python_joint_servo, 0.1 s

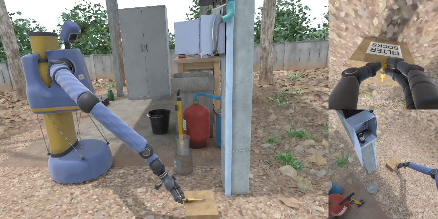R joints 70 46 -122 49 -15 8 12, 952 -675 184, 50 1 -87, -13 99 -6, 7, tips 0 -15 176, 15 16 177, -15 14 177. Torso joints 334. Camera 1035 -1832 1055, -12 96 -27, 99 11 -7
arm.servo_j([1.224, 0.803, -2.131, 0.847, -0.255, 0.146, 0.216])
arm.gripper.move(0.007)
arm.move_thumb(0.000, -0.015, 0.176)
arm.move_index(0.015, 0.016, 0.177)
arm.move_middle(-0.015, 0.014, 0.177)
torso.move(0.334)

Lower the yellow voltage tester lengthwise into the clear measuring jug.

arm.servo_j([1.280, 0.840, -2.123, 0.927, -0.313, 0.124, 0.220])
arm.gripper.move(0.000)
arm.move_thumb(0.000, 0.007, 0.165)
arm.move_index(0.015, -0.002, 0.170)
arm.move_middle(-0.015, -0.002, 0.170)
